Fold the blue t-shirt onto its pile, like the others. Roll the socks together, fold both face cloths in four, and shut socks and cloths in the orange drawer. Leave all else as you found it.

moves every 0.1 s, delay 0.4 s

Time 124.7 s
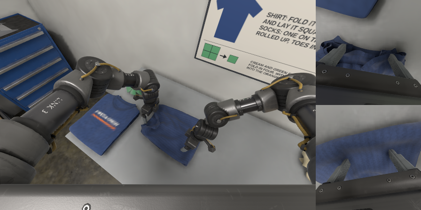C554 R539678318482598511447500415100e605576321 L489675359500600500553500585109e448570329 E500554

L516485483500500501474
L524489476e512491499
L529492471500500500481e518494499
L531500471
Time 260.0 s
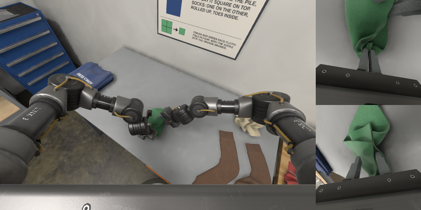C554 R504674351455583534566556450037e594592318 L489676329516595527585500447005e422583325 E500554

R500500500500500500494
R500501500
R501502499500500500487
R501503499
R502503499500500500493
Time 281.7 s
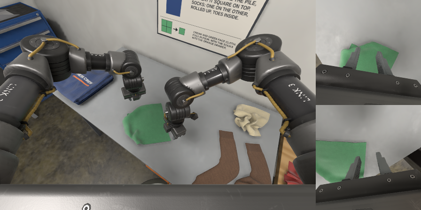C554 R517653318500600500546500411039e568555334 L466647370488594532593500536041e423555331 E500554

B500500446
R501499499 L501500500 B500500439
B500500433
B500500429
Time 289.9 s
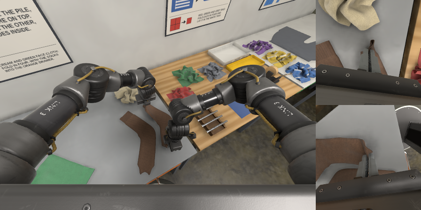C554 R515672311491600502523504403004e572576330 L477672380488595530593500537004e444574328 E500554

R480490484498509503500e481496501 L481490489
R480496485499506502500e480504499 L480496488499501500500
R480500486500503503500e481508497 L480500488499502500500
R479503486500502503500 L480504488
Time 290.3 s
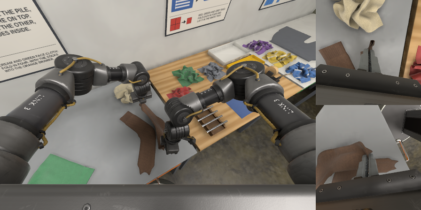C554 R509664304488599500509501400004e568573331 L472663377489595530594500535004e433567330 E500554

R478505486500502503500 L479505488500502500500
R479506487500502503500 L480506487
R482506489500502503500 L483507489500501500500
R485509490 L486509491500501500500
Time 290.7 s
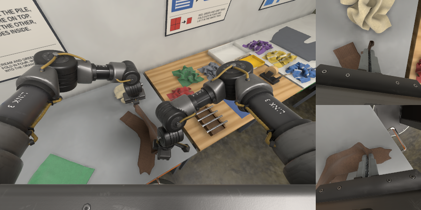C554 R502661298485599500500500400004e560573330 L465661372490595530594500533004e422565330 E500554

R488512492500501501500 L488511492
R489515493 L490515493
R490518494 L490518493
R492518494 L491518494500501501500e497508497
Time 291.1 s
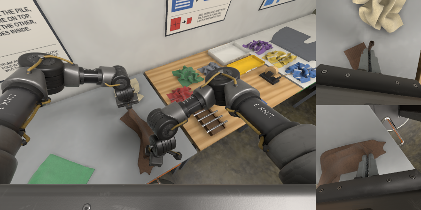C554 R492664292480598501496500400004e552578328 L455663367491595531595500531004e413566328 E500554

R494517495 L494516495
R496515497 L496515496
R497513497 L497513498
R498512498 L498512499
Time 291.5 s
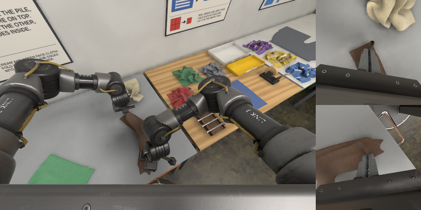C554 R487670289479598501495500400004e548584325 L450670363490595531595500530004e408570325 E500554

R499511498 L499511498
R499507499 L500507499
R500502500
Re498497502
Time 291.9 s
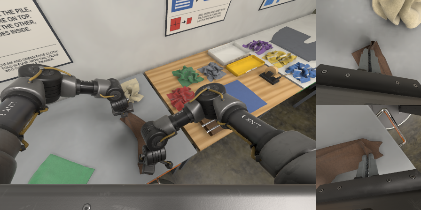C554 R484676287479598501495500400004e546590322 L448676362490595531596501530004e408573324 E500554

hold
hold
hold
hold
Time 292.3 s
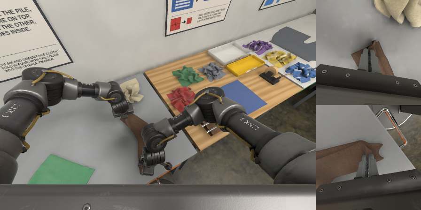C554 R484680287479598501495500400004e547592321 L448680361490595531596500530004e408576324 E500554

hold
L501500500
hold
hold
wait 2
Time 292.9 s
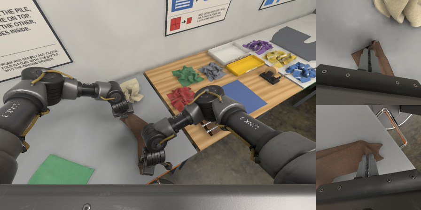C554 R484680287479598501495500400004e546591321 L448679361490595531596500530004e408575324 E500554

R500500497500500500508 L500500500500500500509
R500499495500500500520 L500500500500500500522
R500499494
R499498494500499499509 L500499500500500500527
R500498494 L500495500
R500498494500500500508 L499490499500500499524
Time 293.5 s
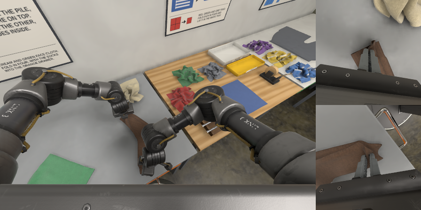C554 R484680286479598501495500400009e546591321 L448679361490595531596500530004e408575324 E500554

R500498494 L499486499
R500498495 L498484499500499500505
L497485496499495497500
R500500499 L497487493498491493505
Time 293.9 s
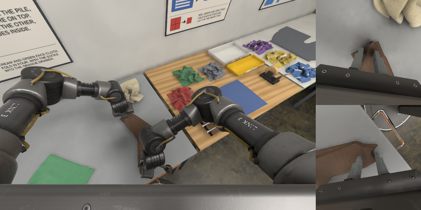C554 R484679284479598501496500400032e544591321 L448679361490595531596500530026e408575324 E500554

L494487489498489492500
L493487485498488492505
R500501500 L492488482498488491500
L491488480498488491505e473493488
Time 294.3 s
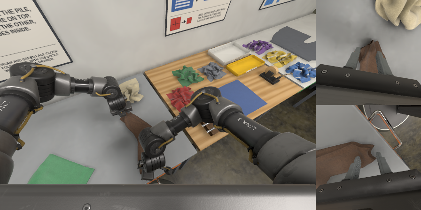C554 R484678282479598501496500400040e543592320 L447672360492595530595498533041e404571324 E500554

L490490478498488492500
L490492477498488492504
L491495477498488492500
R500501500 L492496479498489491506
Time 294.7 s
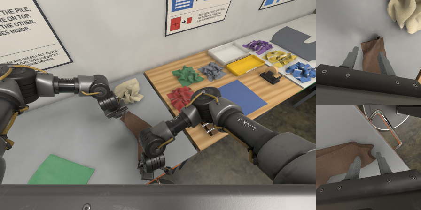C554 R484679282479598501496500400040e543592320 L444666353500596526585486551056e394569320 E500554

L493498479497489491500
L493500478495488490506
L493502477494488489500
L493502477494488489506
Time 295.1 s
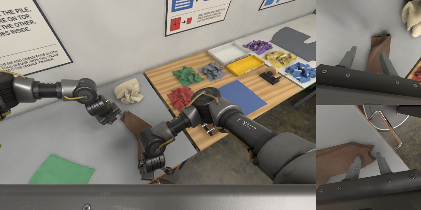C554 R484679282479598501496500400040e544592320 L440663343507597525572478566065e382568313 E500554

L493502475494488490500
L494502476494488490506
R500501500 L496502476494489490500
L498503476494489490506e482501477
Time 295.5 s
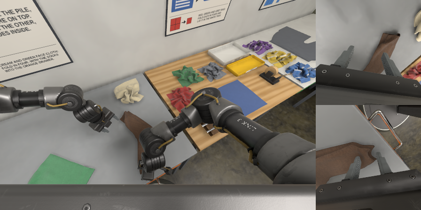C554 R484680282479598501496500400040e544593320 L437663333518596520555473579077e371570304 E500554

L500503477494488489500
L502504478494488490504
L505505478492490491500
R500501500 L506505478490491492503
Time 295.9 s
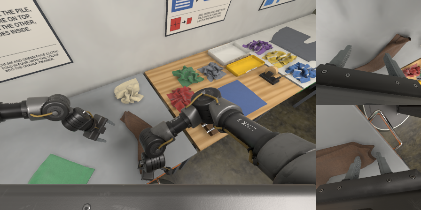C554 R484680282479598501496500400040e544593320 L435664323529594516535474590089e362571293 E500554

L508507477489491493500
L508508477489492494503
R500501500 L509509477489492494500
L510509478490492494500
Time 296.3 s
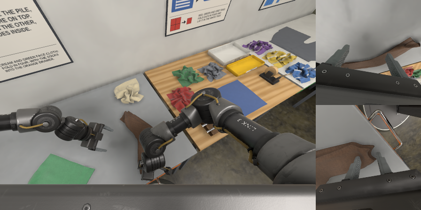C554 R484680282479598501496500400040e544593320 L436666314539591513518479596093e357573284 E500554

L507506486493495496500
L503502495
R501500500
hold
